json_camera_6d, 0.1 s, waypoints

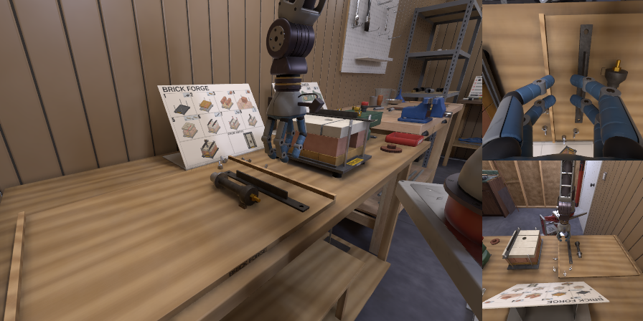R 107 -18 556, 2 94 33, -75 23 -62, 23, tips 19 -20 146, 18 20 147, -18 20 147, -18 -20 147. Base. Camera 1096, -1 -94 -34
{"arm": {"position": [0.107, -0.018, 0.556], "rotation": [0.662, 0.240, -0.710, -0.749, 0.233, -0.620], "gripper": 0.023, "thumb": [0.019, -0.020, 0.146], "index": [0.018, 0.020, 0.147], "middle": [-0.018, 0.020, 0.147], "ring": [-0.018, -0.020, 0.147]}, "base": [0.000, 0.000, 0.000]}

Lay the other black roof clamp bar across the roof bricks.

{"arm": {"position": [0.077, 0.026, 0.529], "rotation": [0.669, 0.231, -0.706, -0.743, 0.233, -0.628], "gripper": 0.023, "thumb": [0.019, -0.019, 0.146], "index": [0.018, 0.020, 0.147], "middle": [-0.018, 0.020, 0.147], "ring": [-0.018, -0.019, 0.147]}, "base": [0.000, 0.000, 0.000]}
